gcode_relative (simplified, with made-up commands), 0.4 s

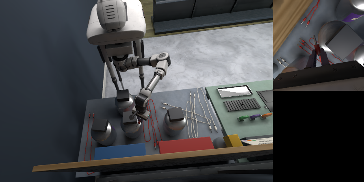R 718 101 1026, 18 -11 -98, -58 -81 -2, 15. Base. Camera 1035 129 1910, -54 -3 -84, 8 99 -9

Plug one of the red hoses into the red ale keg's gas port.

G91 G1 X-5.1 Y0.1 Z2.6 A0.2 B0.6 C0.0 S0.4
